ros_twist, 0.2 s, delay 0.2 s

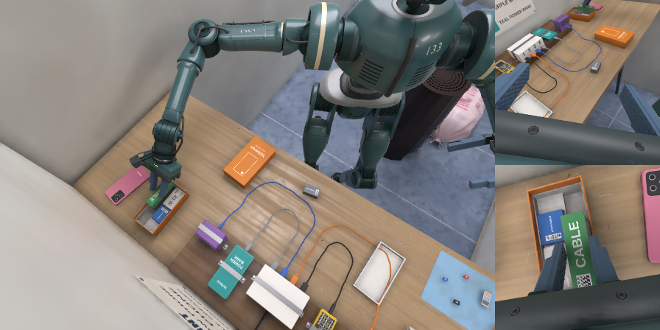R 463 -659 75, 53 -26 -81, -47 -88 -2, 29. L 398 126 287, 15 -92 -37, -94 -2 -34, 110. Base. Camera 740 -307 891, -43 -9 -90, -12 99 -4

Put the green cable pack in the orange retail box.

right_twist: {linear: {x: -0.011, y: -0.002, z: -0.022}, angular: {x: 0.00, y: 0.00, z: 0.00}}
right_gripper: {position: 0.024}
left_twist: {linear: {x: 0.000, y: 0.000, z: 0.000}, angular: {x: 0.00, y: 0.00, z: 0.00}}
left_gripper: {position: 0.110}
cmd_vel: {linear: {x: 0.000, y: 0.000}, angular: {z: 0.00}}
